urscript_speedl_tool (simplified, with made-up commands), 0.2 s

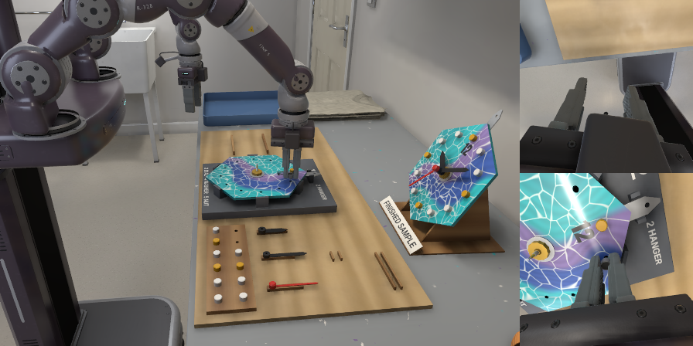R 75 449 881, 0 100 0, 100 0 -8, 12. L -200 400 1229, 0 100 0, -18 0 -98, 51. Base. Camera 530, 0 46 89, 100 0 0

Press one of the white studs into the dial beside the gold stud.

right: speedl(in_tool([0.000, 0.000, 0.000, 0.00, 0.00, 0.00]), a=5)
right: rq_move(255)
left: speedl(in_tool([0.000, 0.000, 0.000, 0.00, 0.00, 0.00]), a=5)
left: rq_move(118)
set_base([0.000, 0.000, 0.00])
